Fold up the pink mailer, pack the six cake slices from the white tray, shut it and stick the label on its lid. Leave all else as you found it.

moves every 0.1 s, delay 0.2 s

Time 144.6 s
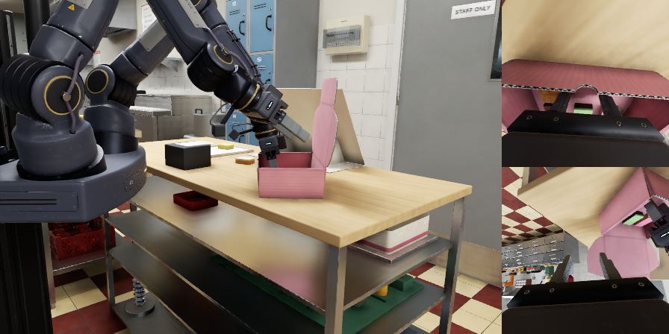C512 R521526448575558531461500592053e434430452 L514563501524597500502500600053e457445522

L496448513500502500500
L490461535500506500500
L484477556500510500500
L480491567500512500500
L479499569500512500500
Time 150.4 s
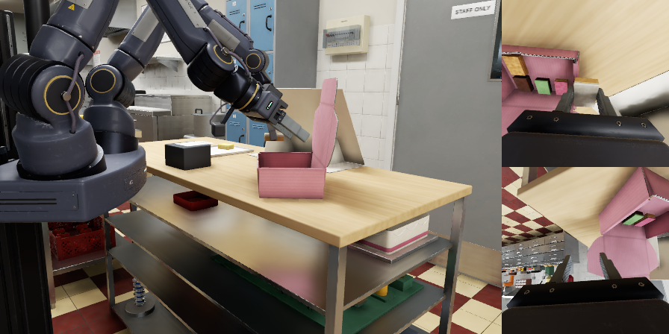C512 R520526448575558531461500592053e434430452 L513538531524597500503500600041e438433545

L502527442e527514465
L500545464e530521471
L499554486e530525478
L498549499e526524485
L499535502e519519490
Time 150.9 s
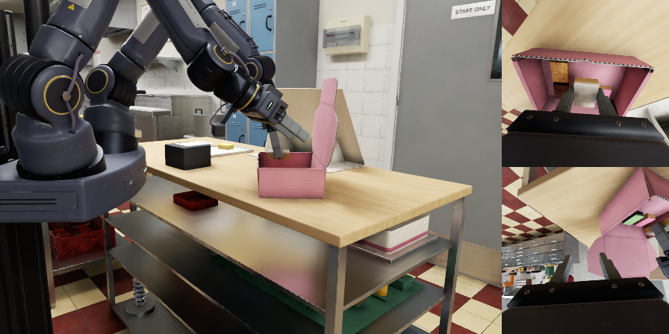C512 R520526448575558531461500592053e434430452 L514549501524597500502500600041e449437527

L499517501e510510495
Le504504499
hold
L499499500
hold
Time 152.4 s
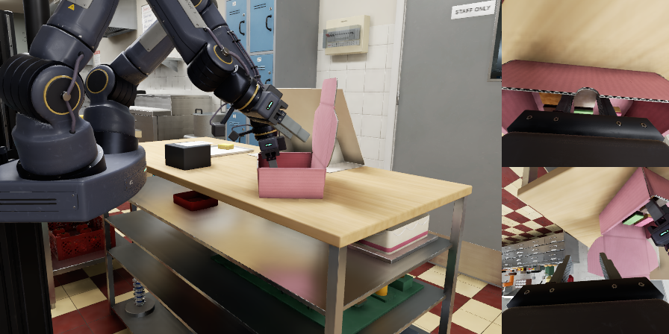C512 R520526448575558531461500592053e434430452 L513565501524597499501500600041e457445522

hold
L500498500
L500488500
L499474500
L499457499
L499448503
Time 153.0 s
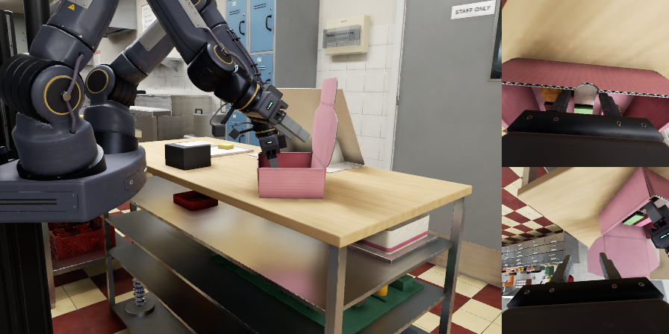C512 R521526448575558531461500592053e434430452 L514562501524597500501500600053e457444522

L500451520
L499465542
L500481560
L500493566
L499499569
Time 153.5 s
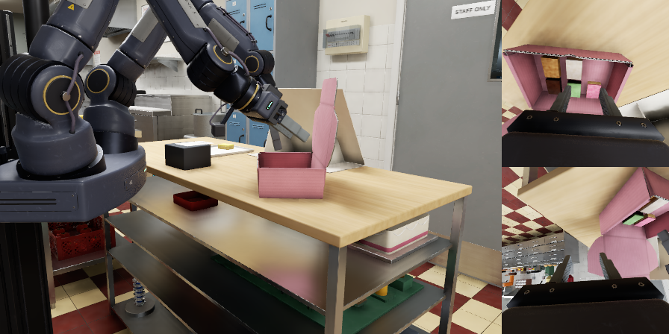C512 R520526448575558532461500592053e434430452 L514541512524597499502500600053e444434533

L499500569
L495500571501501500500
L490501568501503500500
L482501566501506501500
L476502564501509502500
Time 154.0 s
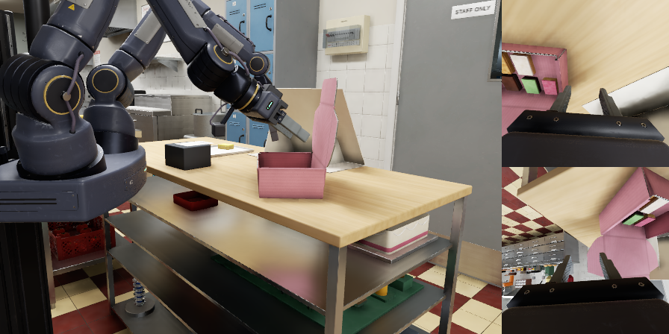C512 R521526448575558531461500592053e434430452 L514540548524597499503500600053e438435551

L471502565501510502500
L470503563501510502500
L469503564501510502500
L470502563501510502500
L469502563501510502500
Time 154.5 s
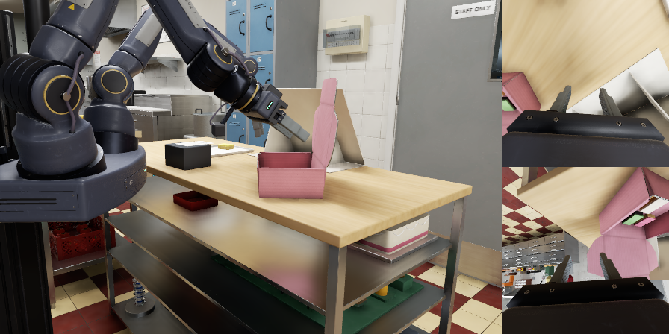C512 R520526448575558531461500592053e434430452 L501542581520598497518499598053e429438566

L469503562501510502500
L469503563501510502500
L470502563501510502500
L470502563501510502500
L470503562501510502500
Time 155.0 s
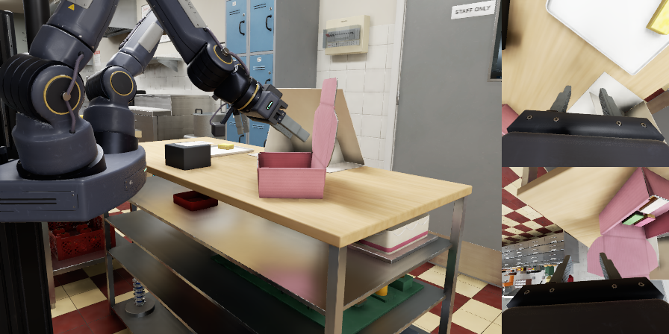C512 R520526448575558531461500592053e434430452 L487544614516599495535499594053e422444578

L470503562501510502500
L470504562501510502500
L472508556501509502500
L477514546501508502500
L486520528
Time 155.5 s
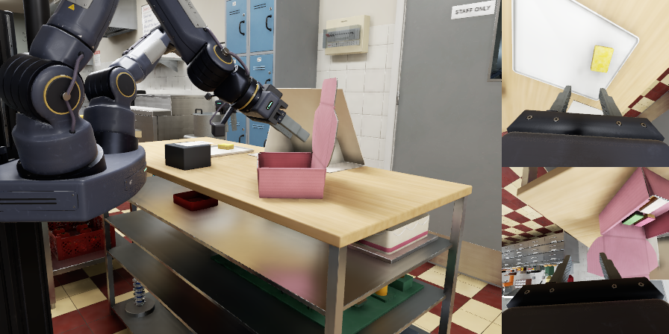C512 R520526448575558531461500592053e434430452 L472546646512599493551500586053e420459591

L494522511501502500500
L499514501
hold
L500500499
hold
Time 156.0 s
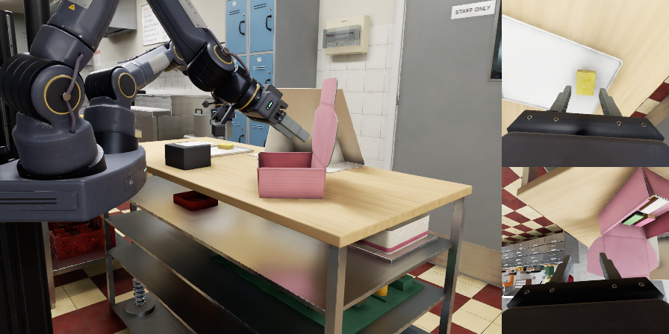C512 R520526448575558531461500592053e434430451 L467555657510599493557500582053e421473597

hold
L499498499
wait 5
L499498498
hold
hold
hold
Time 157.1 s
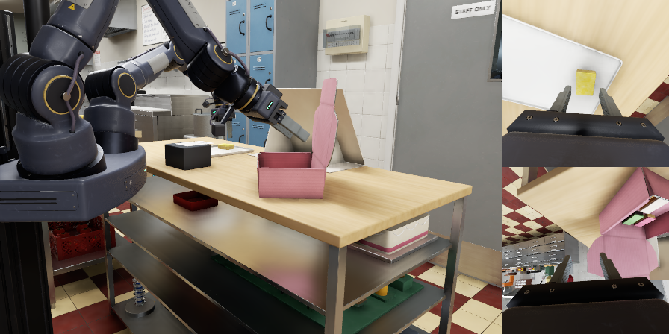C512 R520526448575558531461500592053e434430452 L467555657510599493556500583053e421473597

L499509498
L499519498501499500500
L499525498
L499521499500499500500
L499513499
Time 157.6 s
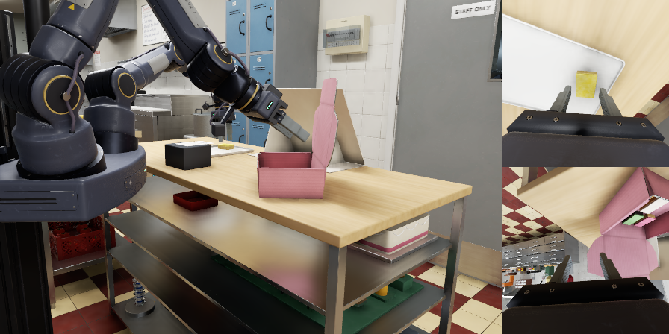C512 R520526448575558531461500592053e434430452 L467558656510599493556500583053e422474598

hold
hold
hold
L499499498500500500485
hold
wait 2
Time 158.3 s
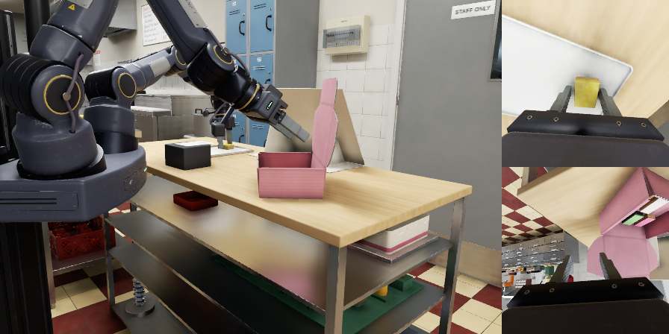C512 R520526448575558531461500592053e434430452 L467565656510599493555500583053e422477599

hold
hold
L499492499
L499480499
L502467492501499500500
L507458480500497500500e494466488
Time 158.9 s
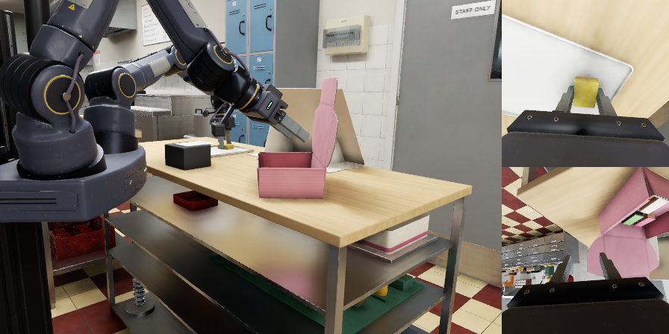C512 R520526448575558531461500592053e434430452 L467564656510599493555500583041e422477599

L514461463500494500500
L521474447500491500500
L525487436500490500500
L525491434500489500500
L525491432499489500500
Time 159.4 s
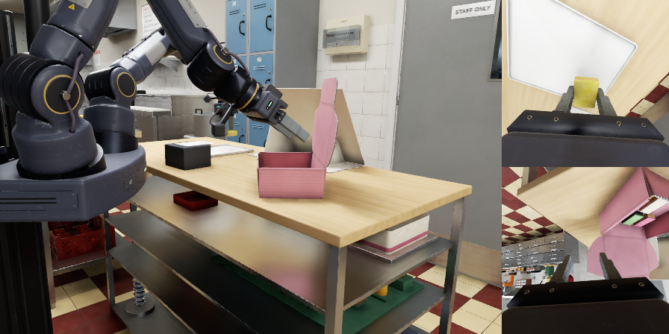C512 R520526448575558531461500592053e434430452 L473548643510599495548500587041e420458591

L525491433499489500500
L526491433500489500500
L526491433500489500500
L525491434499489500500
L525491434499489500500
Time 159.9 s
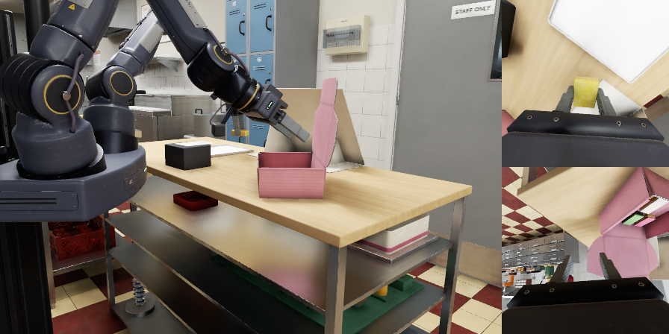C512 R520526448575558531461500592053e434430452 L486544609511599497531500595041e423443576

L526491432500489500500
L526491433500489500500
L525492433500490500500
L523493432499491500500
L521495431500493499500
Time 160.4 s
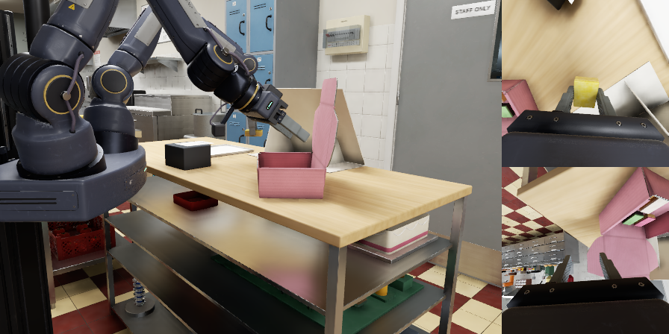C512 R520526448575558531461500592053e434430452 L499540575511599499512500599041e429436564

L518497432
L516499430
L515499430499500500500e522505475
L514508434e526509475
L512522444e530514474
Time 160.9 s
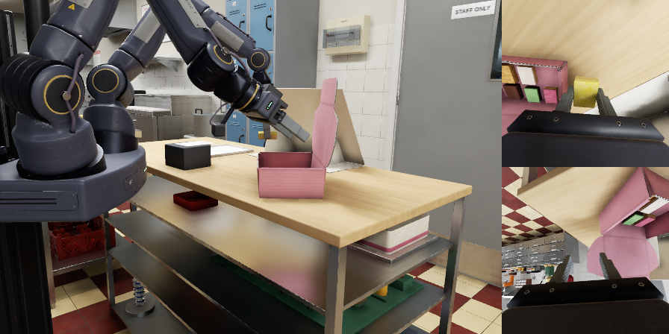C512 R520526448575558531461500592053e434430452 L509538541512599500502499600041e438435550

L508539459e533519477
L504550480e531524485
L500552495e527525492
L498541501e520521496
L498525501
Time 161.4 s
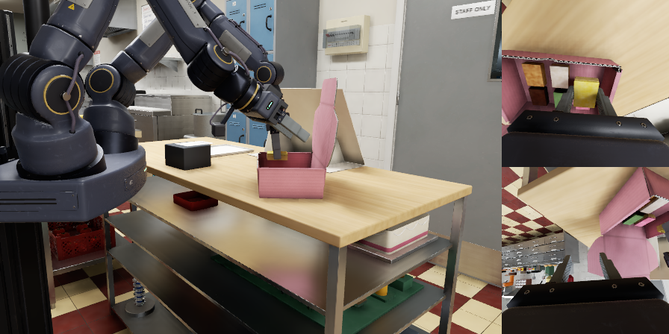C512 R521526448575558531461500592053e434430452 L514553516512599500502500600041e453442538

hold
L499502500
hold
hold
hold
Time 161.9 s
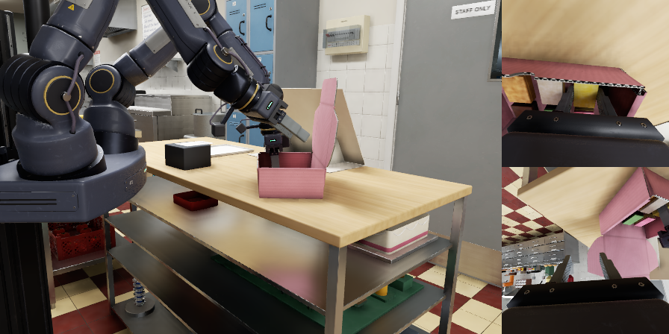C512 R520526448575558531461500592053e434430451 L514565516512599500502500600041e458448537

hold
L500499501
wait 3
L499499499500500500512
hold
hold
L499499500
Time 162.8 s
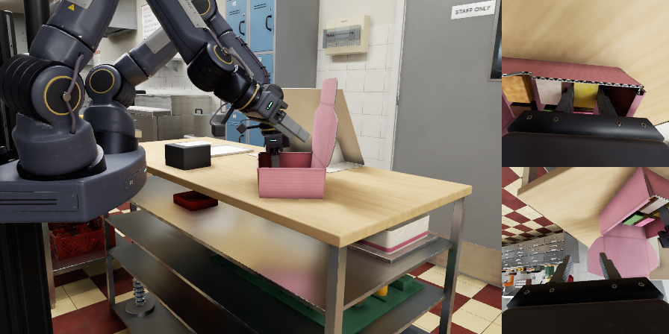C512 R520526448575558531461500592053e434430452 L514565516512599500502500600041e458448537

L499492500
L499480500
R497494504 L500463500
R495486511 L500447501
R492474521e471485492 L504442512
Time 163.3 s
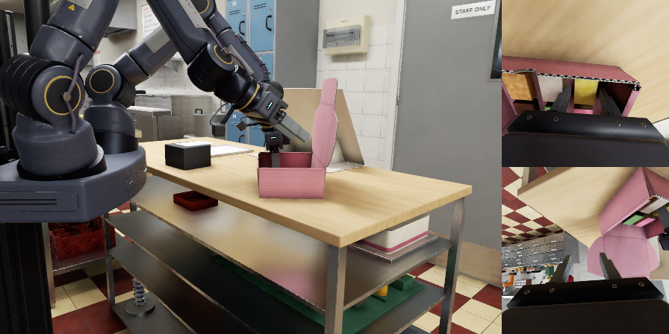C512 R521526448575558531461500592053e434430452 L514562516512599500502500600053e457447538

R489462531e459481485 L512448531
R491458537498499500500e459482479 L516463544500501498500
R497461539495498499500 L516475546499504493500
R503471534488495498500 L511484538496508485500
R507479529480491496500 L508488532494512476500
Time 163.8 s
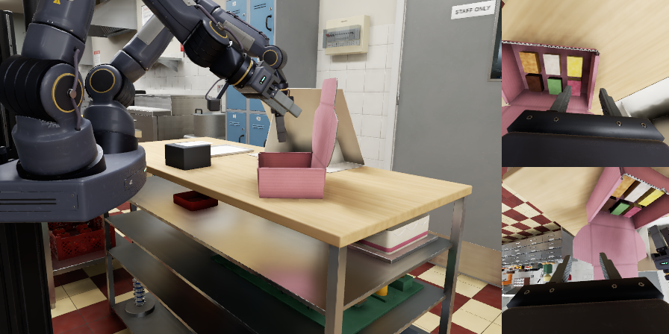C512 R517512460575558532461501592053e418422446 L519537527513599499502500600053e446438545

R510482525473489493500e517498469 L505488528493514470500
R510486520474489493500e519502483 L502489521494513472500e466499533
R510490518477490495500 L502490519495511476500e473505532
R511492516479491496500 L502492517495511478500e476513537
R512493517478491495500 L502492517495510479500e476523545
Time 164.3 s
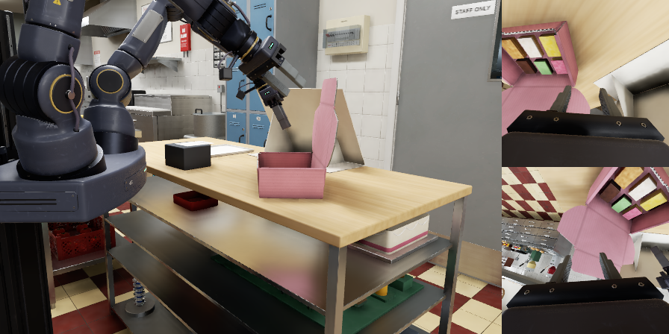C512 R521501475576562521450535579053e419420432 L523530543548586484523505597053e430436561

R515490523472488494500 L501493517496510480500e474533552
R520487530464484492500 L501492516496510480500e472544555
R522488530462484491500 L500493512497507486500e478537540
R521491526465485492500
R522497517475489494500 L500497499500501498500
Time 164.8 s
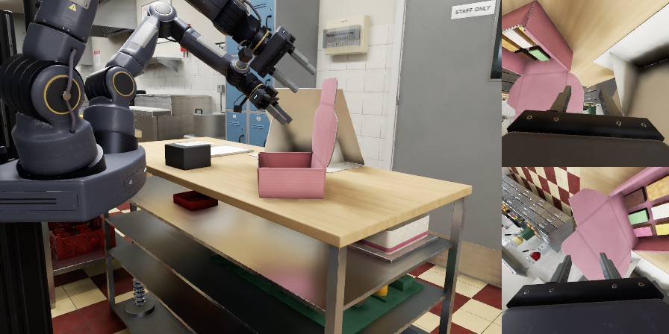C512 R529496486579561507442569542053e428424439 L524527551571562467541502591053e418448584

R524504510486494496500
R524509506494497498500 L499500498
R522511503
R515508499
R506503499
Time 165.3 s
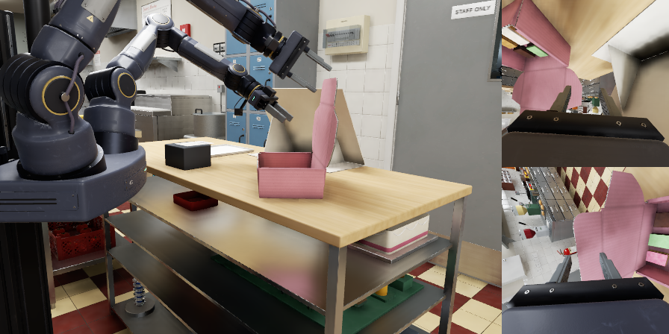C512 R542496495583556497444583502053e437431451 L525526553574558464544500590053e415453589

R500499499500500499500
hold
hold
hold
hold
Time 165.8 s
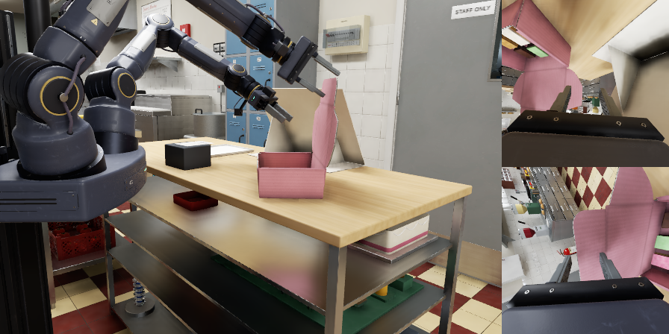C512 R546499495583555498445583501053e440434453 L524526553573558464544500590053e415453589

hold
hold
R499499498
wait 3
R501505497
R504511495
R505514495500501500500
R504511498500501499500
R500505500500500492500
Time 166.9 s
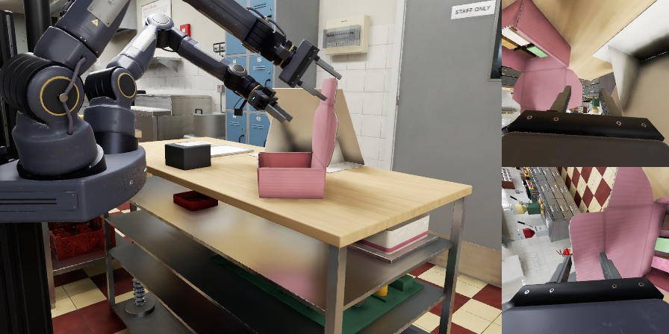C512 R547502494583555497445583501053e441435453 L525526553573558464544500590053e415453589

R496501499500500486500
R493501499500500483500
R494501499500500482500 L499499499
R494501499499500482500
R494501499499500481500
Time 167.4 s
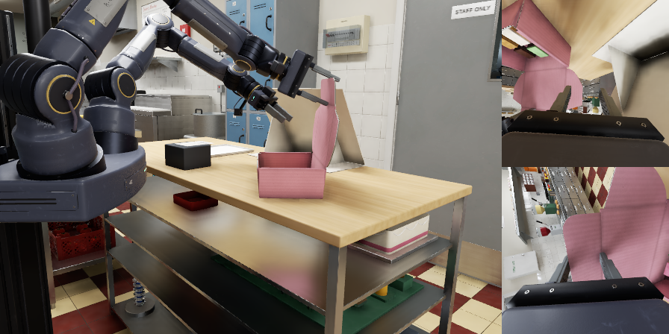C512 R547503494592538497462592501055e434438465 L524526553573558464544500590053e415453589

R495502499499500481500
R494503499500500483500e497521522
R491506499
R486511499500500500500
R484516499500500505500
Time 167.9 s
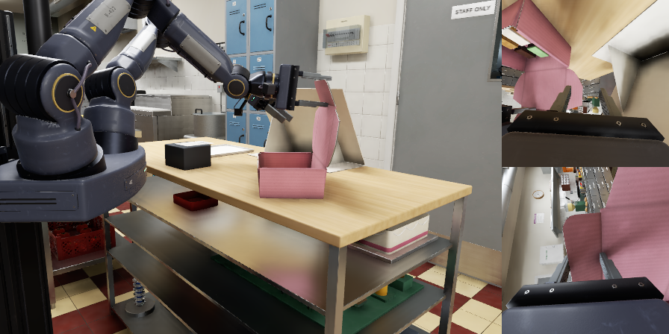C512 R544503494600507497493600500055e428447480 L525526553573558464544500590053e415453589

R483521499499500506500
R484522500500500506500
R485523500500500506500
R488522500500500506500
R490522500500500506500
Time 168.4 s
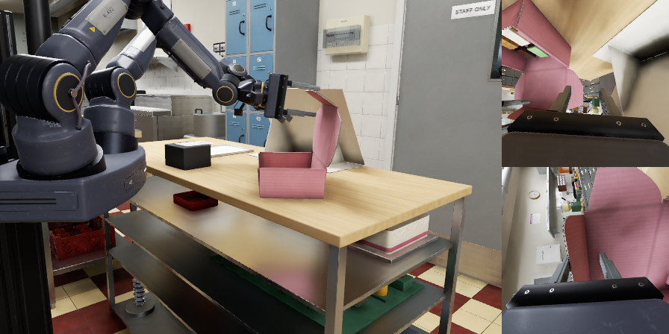C512 R537510494599513497487599501054e425447482 L525526553573558464544500590053e415453589

R494520499e501507506
R498518499
R501517499
R503515499
R503511499
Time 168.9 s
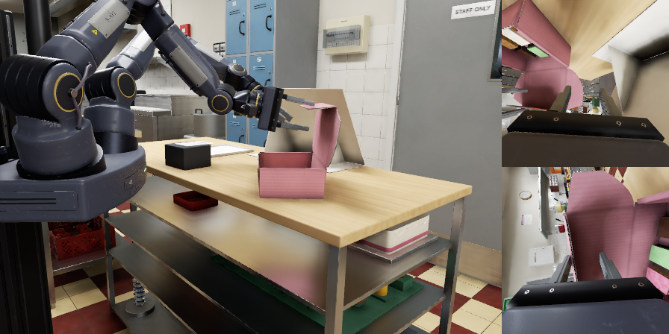C512 R534519494598518496482598501054e425450484 L524526553573558464544500590053e415453589

R501504499
R493493499
R484484499
R478482496502500502500
R475485491505501504500
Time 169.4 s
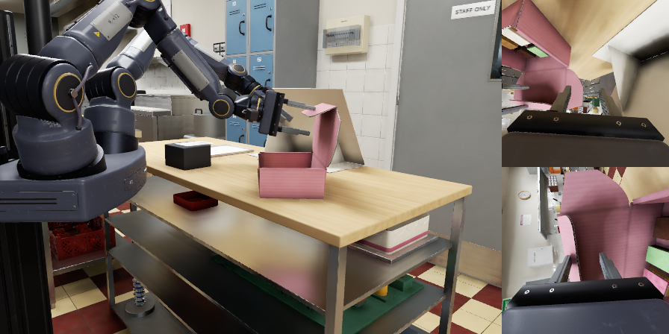C512 R534521494598519496481598501054e426452485 L525526553573558464544500590053e415453589

R468485483509503507500e478470477
R462483477513504509500e475464467
R468489468522505511500e488462455
R480498461531507514500e507464443
R496509455536508516500e526470435
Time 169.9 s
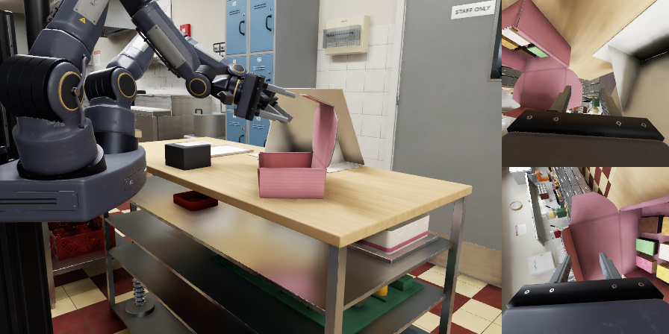C512 R518513488596529497472594516053e416437475 L524526553573558464544500590053e415453589

R505515454538508517500e537478428
R508517455537508516500e540487426
R508515458534507514500e534495428
R507512465528506512500e525501439
R504509475520504509500e517503454
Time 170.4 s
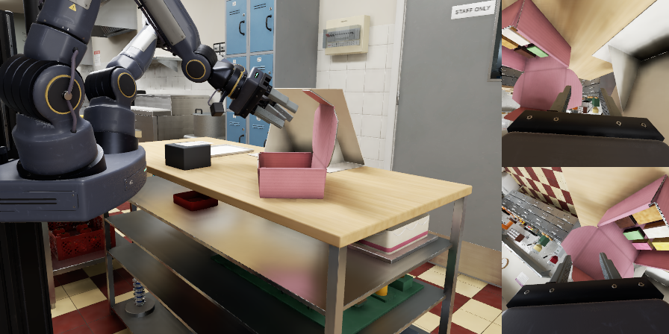C512 R518518466585552511457555571053e427424441 L525526553573558464544500590053e415453589

R503506482515503506500e512504465
R503505485513503505500e511506467
R503506484513503505500e512509462
R503506483513503505500e512512453
R502506483513502505500e511516449
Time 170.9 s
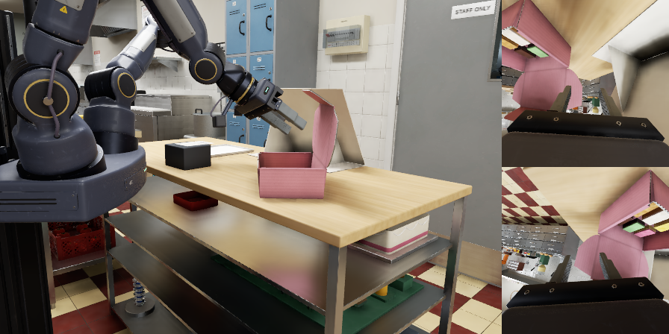C512 R520523455579557523458523588053e436425417 L524526553573558464544500590053e415453589

R503505483513502505500e509520446
R502503486511502504500e506518456
R501502491506502503500e503512473 L499499499
R500500497503501501500
hold
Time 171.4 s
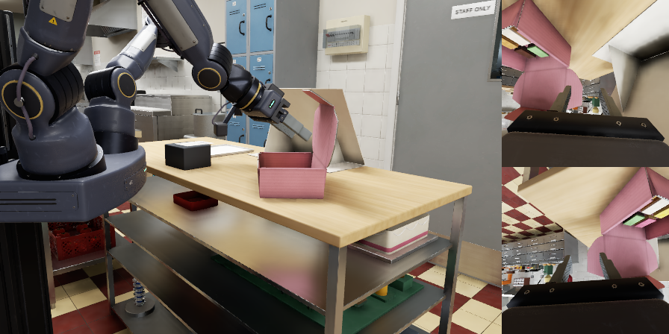C512 R521525447575558532460501592053e440433393 L525526553573558464544500590053e415453589

hold
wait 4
R499500500
hold
hold
hold
